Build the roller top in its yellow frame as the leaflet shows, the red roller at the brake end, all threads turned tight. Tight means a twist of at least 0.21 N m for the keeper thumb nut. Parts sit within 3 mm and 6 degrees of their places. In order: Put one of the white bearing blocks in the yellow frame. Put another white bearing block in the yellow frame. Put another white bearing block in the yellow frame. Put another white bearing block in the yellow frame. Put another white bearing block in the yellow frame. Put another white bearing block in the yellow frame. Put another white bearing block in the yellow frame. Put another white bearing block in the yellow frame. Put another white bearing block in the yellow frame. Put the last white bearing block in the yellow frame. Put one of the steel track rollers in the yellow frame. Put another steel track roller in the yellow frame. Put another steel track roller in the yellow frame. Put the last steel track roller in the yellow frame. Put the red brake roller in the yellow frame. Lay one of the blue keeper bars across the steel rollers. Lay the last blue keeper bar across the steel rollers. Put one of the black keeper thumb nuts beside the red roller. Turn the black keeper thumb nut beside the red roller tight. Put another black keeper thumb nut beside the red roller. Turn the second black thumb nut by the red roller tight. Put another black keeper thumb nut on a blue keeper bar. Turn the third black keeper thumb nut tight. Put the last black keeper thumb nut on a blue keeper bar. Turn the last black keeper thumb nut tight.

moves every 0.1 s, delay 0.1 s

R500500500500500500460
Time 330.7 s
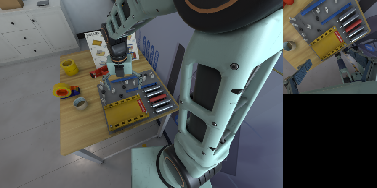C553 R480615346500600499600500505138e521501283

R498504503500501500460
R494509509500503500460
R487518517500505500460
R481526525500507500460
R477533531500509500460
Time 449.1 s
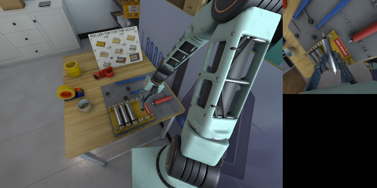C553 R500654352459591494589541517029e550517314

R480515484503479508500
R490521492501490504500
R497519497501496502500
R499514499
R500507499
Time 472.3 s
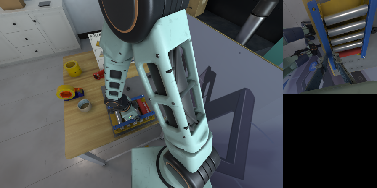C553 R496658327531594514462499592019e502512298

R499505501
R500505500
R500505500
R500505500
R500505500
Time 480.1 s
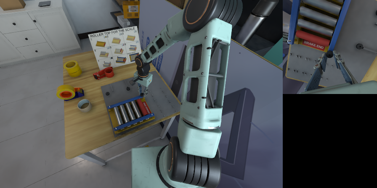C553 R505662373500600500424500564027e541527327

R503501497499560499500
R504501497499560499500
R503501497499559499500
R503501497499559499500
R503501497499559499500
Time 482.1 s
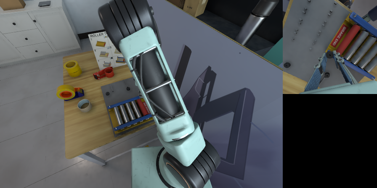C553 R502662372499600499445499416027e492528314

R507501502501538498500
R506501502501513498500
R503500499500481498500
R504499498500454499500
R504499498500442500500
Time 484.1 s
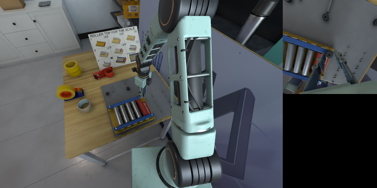C553 R504662372500600500534500594037e526523323

R499500499500442500500
R499500499500441500500
R499500500500441501500
R499500500500441501500
R500500500501441500500
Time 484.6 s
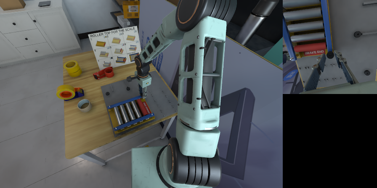C553 R504662372500600499430501572037e538526326

R499500500501445500486
R499500500500464500500
R500500500500484500500
R500500500500495501500
R500500500500499501500
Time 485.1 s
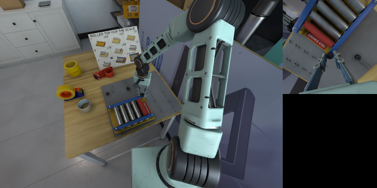C553 R504662372500600500403500522027e544528328

hold
R500500500500500500495
hold
hold
R501500500500525500500
R501500500500550500500
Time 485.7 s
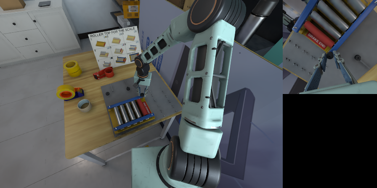C553 R504662372500600500404500527027e544528328

R501500500499558499500
R502500500499559499500
R502500500500559499500
R503500499499559499500
R504500499499560499500
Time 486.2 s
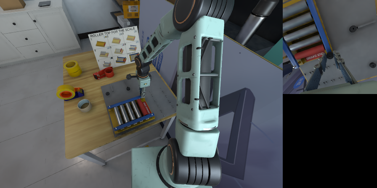C553 R503662372499600500491500600027e531524324

R504500499499560499500
R504500499499559499500
R505500499499560499500
R505500498499560499500
R505500498499559499500
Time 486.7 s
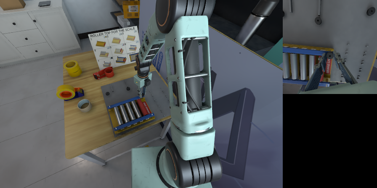C553 R503662372499600501586500551027e520522321

R505500498499559499500
R505500498499560499500
R505500498499559500500
R506500498499559500500
R506500498499560499500
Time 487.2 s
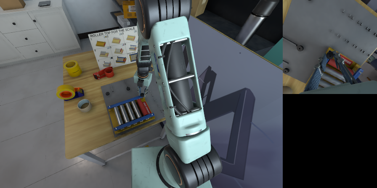C553 R503662372499600500583501445027e509523318

R506500498500560499500
R506500499500559499500
R506500499500560499500
R506500499500559498500
R506500500499559498500
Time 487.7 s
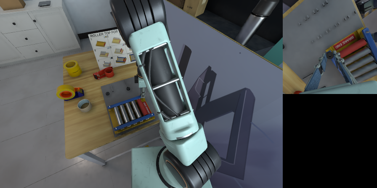C553 R503662372499600501487500401027e498525315

R507500500500560498500
R507500500500556498510
R507500501501537498500
R506500501501513498500
R501501500500481499500
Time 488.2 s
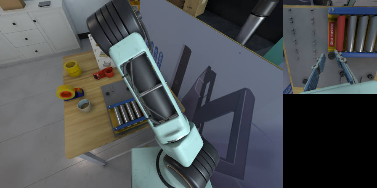C553 R504662372500600500421500438038e489529313

R501501501499454499500
R501500500499443499500
R500500500500441500500
R499500500500441500500
R499500500499441500500
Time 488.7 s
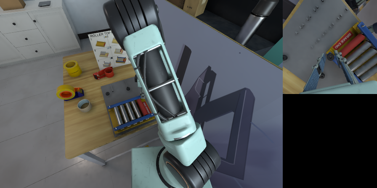C553 R504662372500600501510501400037e499525316

R499500499499441500500
R499500500500441500500
R499500500500441500500
R499500500499442500500
R499500499499441500500
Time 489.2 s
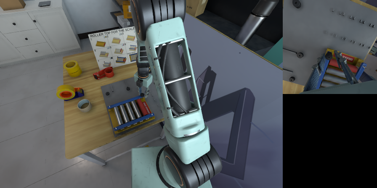C553 R504662372500600501594500466038e511523319

R499500499499441500500
R499500499499442500500e517499505
R499500500500442500500
R499500500500442501500
R500500500500441500500
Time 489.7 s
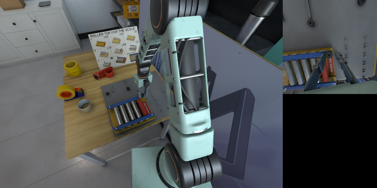C553 R504662372500600500579500561037e519522321

R500500500500441500500
R498500499500441500500
R499500500500442500500
R499500500500442500500
R500500500500442500500
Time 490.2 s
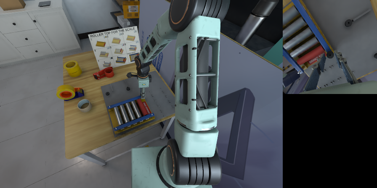C553 R504662372500600500468500595037e533524325

R500500500500442501500
R499500500500442501500
R499500500501446500485e516506504
R499500500501464500500
R499500500500483500500
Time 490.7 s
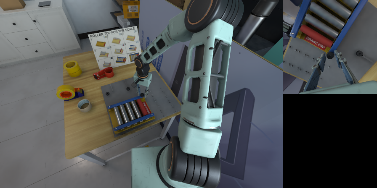C553 R504662372500600500404500527029e543528327

hold
R500500500
R500500500500500500495
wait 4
R501500500500525500500
R501500500500550500500
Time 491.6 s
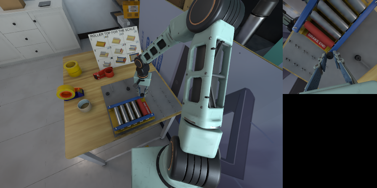C553 R504662372500600500407500536027e542527327

R501500500499559500500
R502500500499559500500
R502500500500559499500
R503500500499559499500
R504500499499559499500
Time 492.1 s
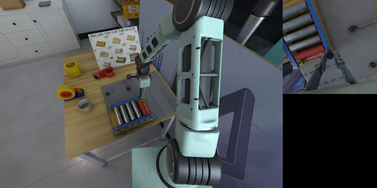C553 R503662372499600500492500600027e531524324

R504500499499559499500
R504500499499559499500
R505500499499559499500
R505500498499559499500
R505500498499559499500
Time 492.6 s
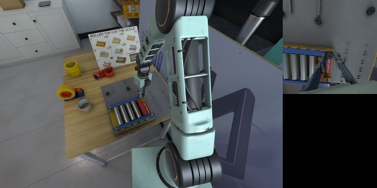C553 R503662372498600501586501551027e520522321

R505500498498559499500
R505500498498559499500
R505500498499559499500
R505500498500559499500
R505500498500560499500
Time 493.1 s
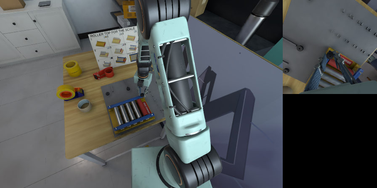C553 R503662372499600501583501444027e509523318

R506500498500559499500
R506500499500560499500
R506500499500559499500
R506500499500559499500
R506500499500559499500
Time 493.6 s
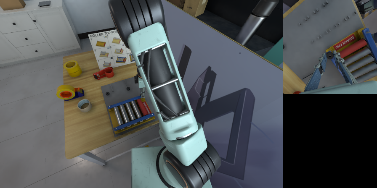C553 R503662372499600500498500400027e499525315

R505500500500559499506
R505500501500555498510
R505500502501538498500
R502500502501514499500
R501501501500481499500
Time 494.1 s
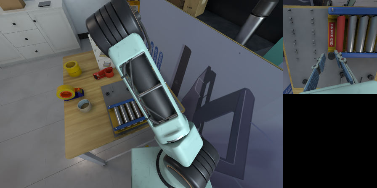C553 R504662372499600500421500439037e489529313

R501501501500454499500
R501500500500442499500
R500500500499440500500
R499500500499441500500
R499500500499442500500
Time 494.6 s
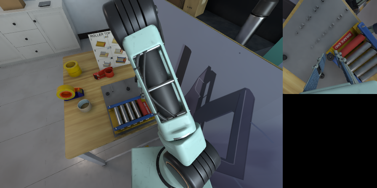C553 R504662372500600500510500401037e499525316

R499500499499442500500
R499500500500441500500
R499500500500441500500
R499500500499441500500
R499500500499441500500
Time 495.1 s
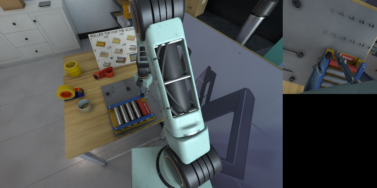C553 R504662372500600500594500466037e511523319

R499500499499442501500
R499500499500442501500
R500499500500441500500
R499499500500441500500
R499500500500442500500e517502505
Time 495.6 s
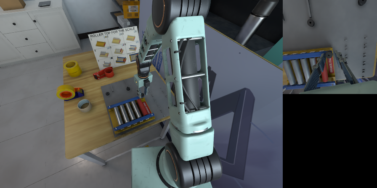C553 R504662372500600500571500570037e522523322

R499501500500442500500
R499500500500442500500
R499500500500441501500
R499500499500442501500
R500500500500442500500
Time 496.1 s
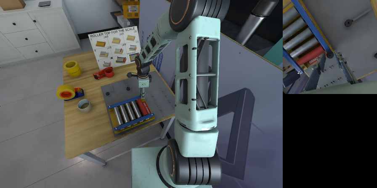C553 R504662372500600499479500598037e531524324

R500500500501442500500
R499500500501441500500
R499500499500445500486
R500500500500464500500
R500500500500483501500
